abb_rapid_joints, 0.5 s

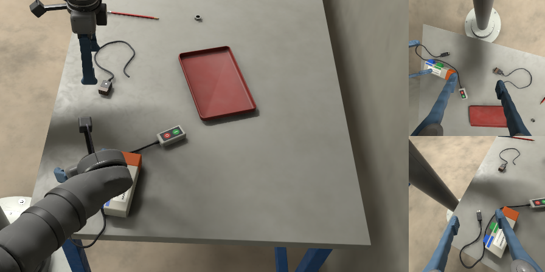R joints 36 94 -53 125 -76 70 -98, 324 -302 122, -5 64 -77, 100 8 0, 92. L joints 96 5 -85 96 -117 111 -146, 417 -102 218, -5 -6 -100, 36 93 -7, 98. Camera 254 -915 1056, 30 50 -81, 90 -43 7
T_ROB_R: MoveAbsJ [35.7,94.4,-53.1,125.1,-75.5,70.0,-98.0], vmax, fine, tool0;
T_ROB_R: g_MoveTo 92.1;
T_ROB_L: MoveAbsJ [95.9,5.4,-85.3,96.2,-117.1,111.3,-145.6], vmax, fine, tool0;
T_ROB_L: g_MoveTo 97.7;

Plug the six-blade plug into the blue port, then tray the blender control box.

T_ROB_R: MoveAbsJ [35.0,93.7,-53.8,125.0,-76.2,68.7,-97.7], vmax, fine, tool0;
T_ROB_R: g_MoveTo 45.9;
T_ROB_L: MoveAbsJ [85.1,3.2,-79.7,89.1,-119.0,106.2,-127.7], vmax, fine, tool0;
T_ROB_L: g_MoveTo 84.0;
